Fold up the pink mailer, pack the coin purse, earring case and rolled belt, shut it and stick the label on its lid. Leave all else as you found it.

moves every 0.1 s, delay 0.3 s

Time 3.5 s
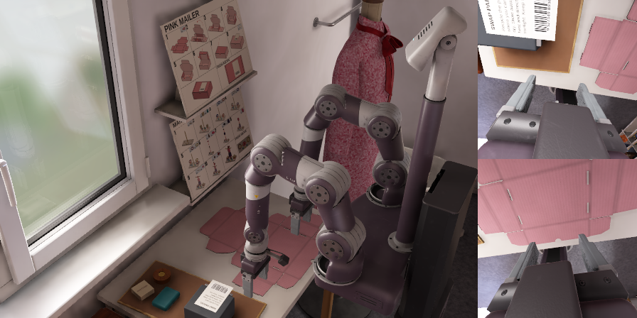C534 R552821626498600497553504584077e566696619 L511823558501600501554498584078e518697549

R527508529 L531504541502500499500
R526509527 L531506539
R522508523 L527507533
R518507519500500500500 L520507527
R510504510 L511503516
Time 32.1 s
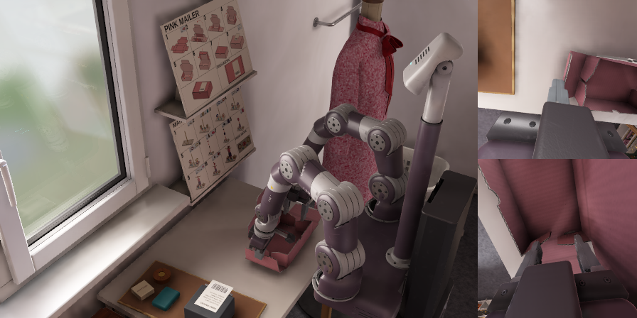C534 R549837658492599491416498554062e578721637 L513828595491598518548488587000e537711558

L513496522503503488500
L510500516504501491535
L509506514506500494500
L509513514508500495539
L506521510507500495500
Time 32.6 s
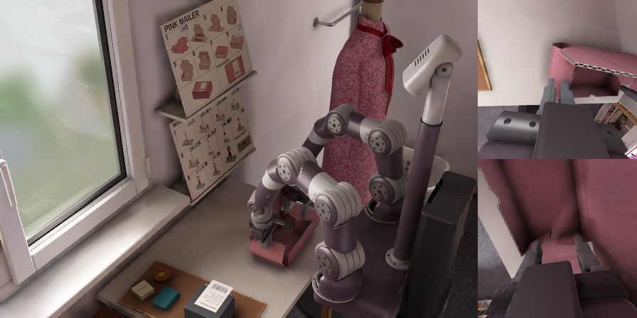C534 R549837658492599491416498554062e579721636 L520825606513596524550473582027e535713560

L503525505506500496492
L505523506
L506519508500500500482
L505516506496500502500
L503514503493500505487
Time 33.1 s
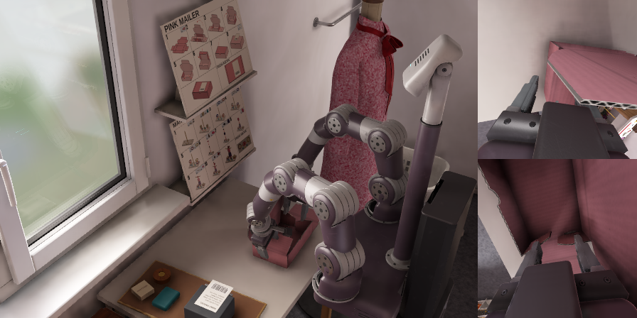C534 R549837658492599491416499554062e579721636 L523833612521592534547460578069e533723561

L501514499488500508500
L499512496484500509490
L498503496484500509491
L497494495485500509495
L496491494487501509500
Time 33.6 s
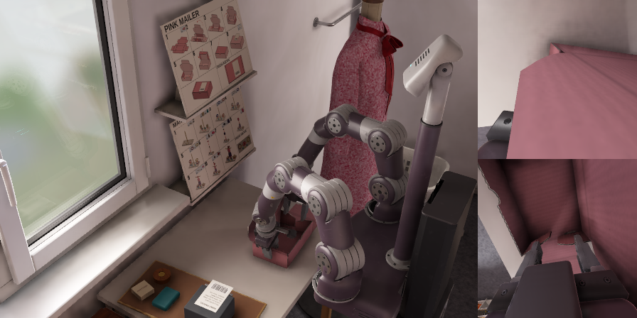C534 R549837658492599491416499554062e579721636 L525841615515595526549470582038e534727569

L496492493489501508476
L497495495493500505500
hold
L498501496498500501500
hold
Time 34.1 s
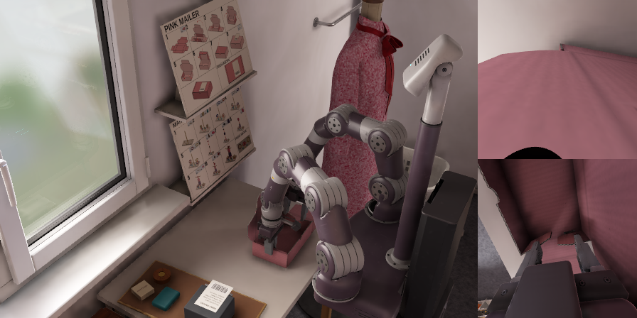C534 R549837658492599491416499554062e579721636 L524839613500600500552500586014e538723580

hold
L499502496496501502500
L499503495491501505500
L499504495485500509500
L499504494482501511500
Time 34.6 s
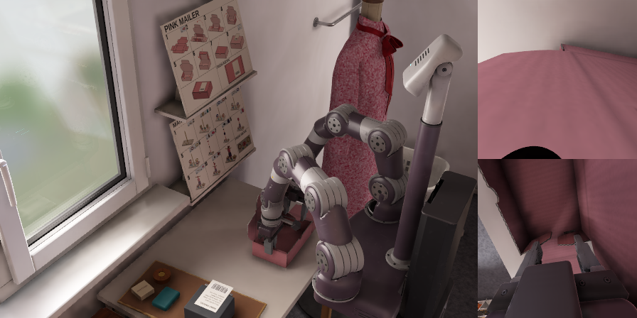C534 R549837658492599491416499554062e579721636 L523839613500600499551501586013e538723580

L499503495482501510500
L499503496488500507500
hold
hold
L500502498499501500513
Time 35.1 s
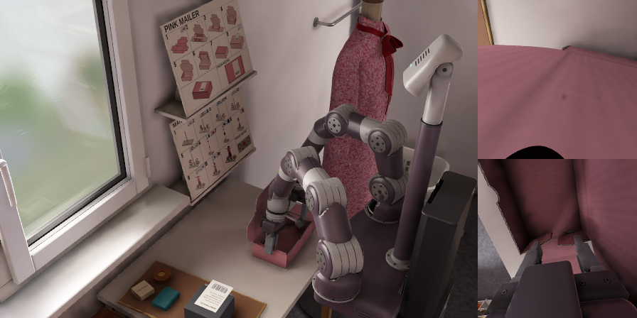C534 R549837658492599491416499554062e579721636 L523839612485596476549528583013e543728586

L501500499500501499500
L501492499505501497500
L501485499509501494500
L499483496510500493500
L497485494509500494500
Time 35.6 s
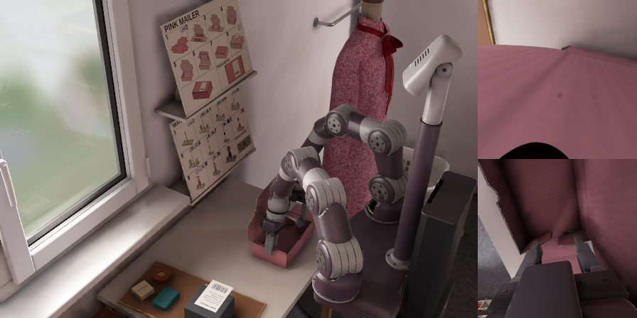C534 R549837658493599491416499554062e579721636 L523838612486597478549526583012e543728586

L496492494506500496500
L497500495
L499506497
R503505499499501499495 L500510499
R507495503499506499500 L500510500
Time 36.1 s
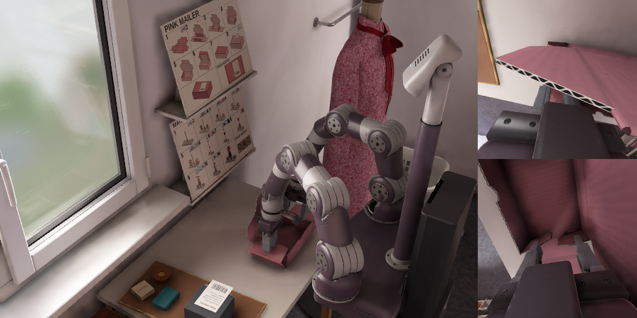C534 R549837658492599491416499554062e579721636 L522832610496600494551507586026e539718578

R513485508500514498490 L500509500
R517485516501522497500 L500509500
R520493521501528497490
R522498524501531497500
R521500524501531497489
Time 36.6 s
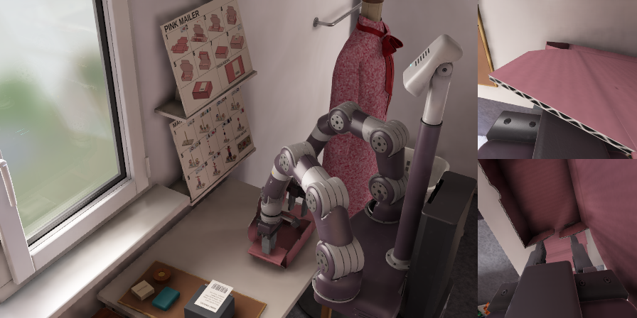C534 R552833661492599492425500566047e581719636 L522834609497600495551506586025e538719578

R519503524501531496500
R516505524501531496490
R515507525501531497500
R514508525502531497492
R512510525502531497500
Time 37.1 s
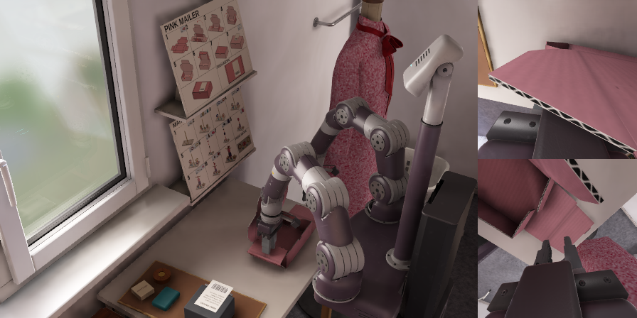C534 R564833673495600497474501596016e587717642 L522834609497600495551506586025e538719578

R509513525502530497494
R504516522501526497500
R500517517501521498500
R499510509501512499500
R500503502501504499500
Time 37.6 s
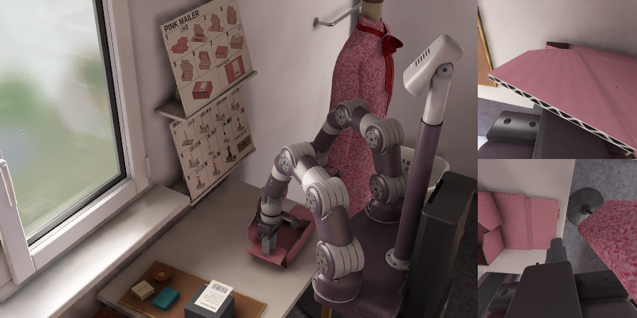C534 R570838686499600501526499597000e588723650 L522834610497600495551506586025e538719578

L500509499499500501500
hold
R499500500
hold
hold
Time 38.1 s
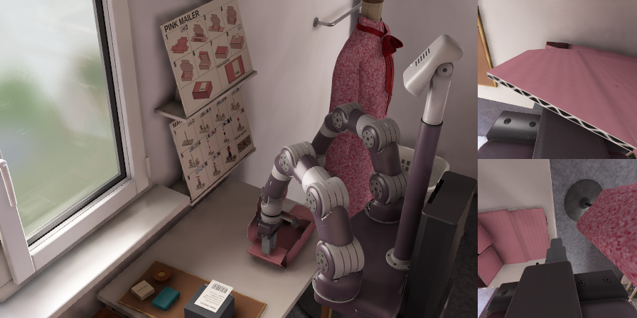C534 R570842690501600502545497589000e587728653 L522834610497600495551506586025e538719578

R499500500
R498500500
hold
hold
hold
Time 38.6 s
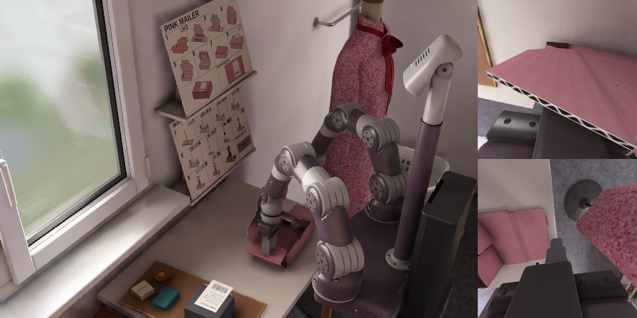C534 R570842690501600502545497589000e587728653 L522834610497600495551506586025e538719578

hold
hold
hold
hold
hold
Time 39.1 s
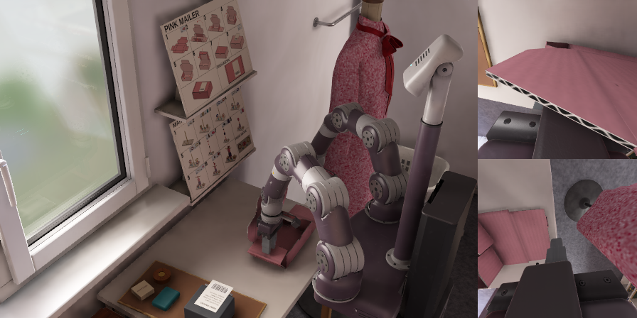C534 R570842690501600502545497589000e586728653 L522834610497600495551506586025e538719578

hold
hold
hold
hold
hold
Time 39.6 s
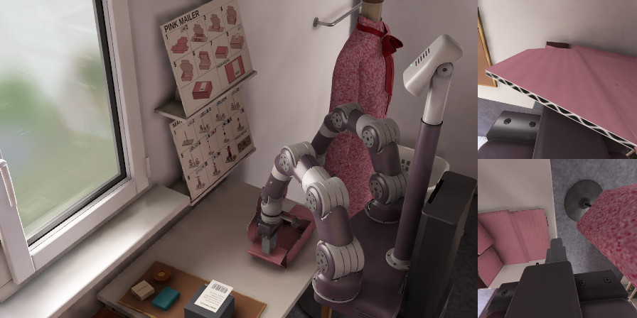C534 R570842690501600502545497589000e586728653 L522834610497600495551506586025e538719578

hold
R500514501
R500527502
R500524501
R499515498
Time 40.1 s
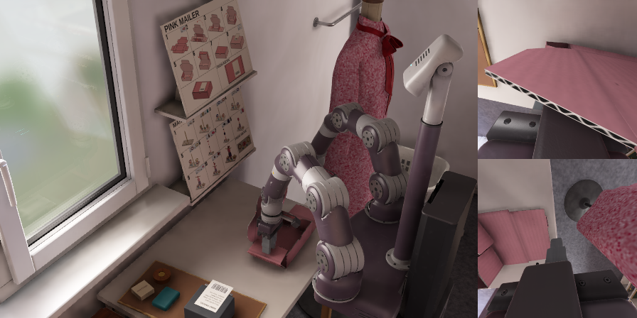C534 R570843691501600503545497589000e586728653 L522834610497600495551506586025e538719578

R496506493
R494501490
R495501492
R497500496500500501500
R497497496502500507500
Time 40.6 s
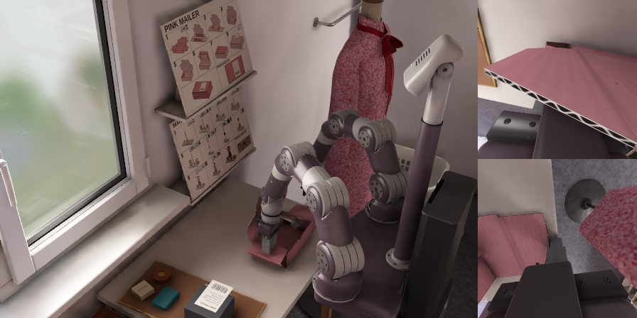C534 R569852689501600503545497589000e585735656 L522834610496600495551506586025e538719578

R496494496505500513500
R498492496506500514500
R499493495506501513500
R499493495504507508500
R499492495501512503500
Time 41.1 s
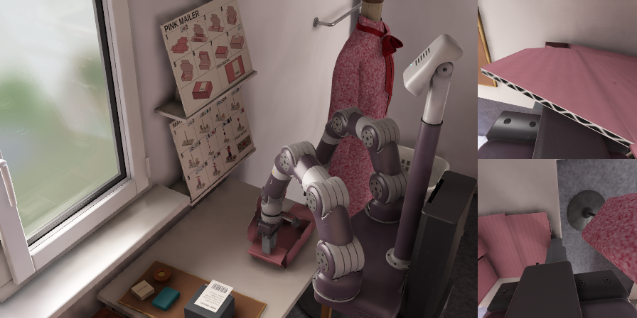C534 R568851689491599508545497589000e587732654 L522834610496600494551507586025e538719578

R498487494499509501500
R496480491
R493474487497500501500
R490472483496499501500
R488473479493498501500
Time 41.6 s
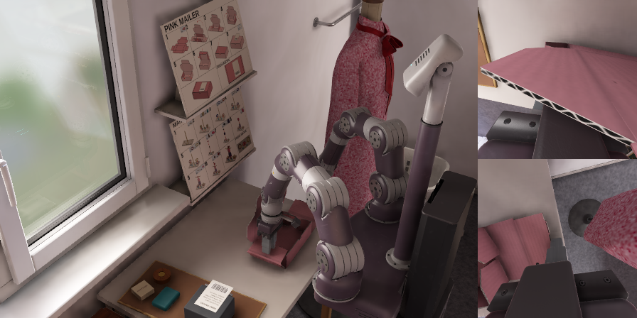C534 R568845688481597517557496582000e592729647 L522834610496600495552506585025e538719578

R485475477490498502500
R483480475486496501500
R483484473484494499500
R483489471484494497500
R483493471485495496512
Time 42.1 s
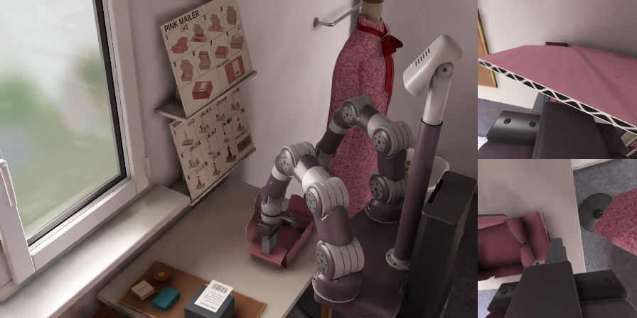C534 R562830677479598505555508583000e591716642 L522834610496600495552506585025e538719578

R486496477488497497500
R490499484490499500540
R491507486491500503535
R491514486492500504540
R493521489493500504500
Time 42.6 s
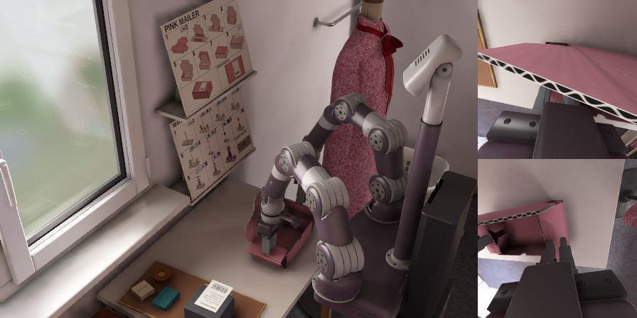C534 R555826664485597480549525584012e585714642 L522834610496600495552506585025e538719578

R496525494496496505500
R495521495505478508494
R494515492514461510490
R497511493521458505500
R500509495524465500500
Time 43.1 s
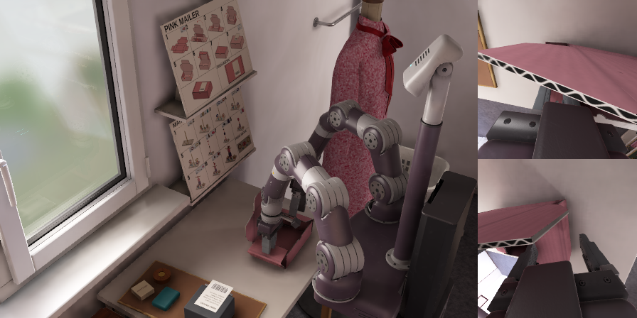C534 R551835658480592466540539583080e582722647 L522834610497600495552506585025e538719578

R502510498521475498500
R502511501518482498500
R503506504516486497500
R504499506516487497500
R503492507516488500500
